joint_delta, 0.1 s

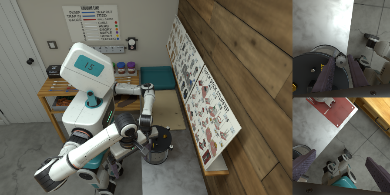R joints 162 50 -126 88 -49 115 -101, 359 -338 1294, 0 0 -100, -72 -70 0, 128. L joints 98 -5 -82 82 -83 98 -156, 384 -99 1051, 0 0 -100, -90 -44 0, 33. Torso joints 394. Base. Camera 481 -702 1997, -11 75 -66, 99 15 -1

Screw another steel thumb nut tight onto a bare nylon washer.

R500500500500500500500500 L527498523488523525502500 B500500500
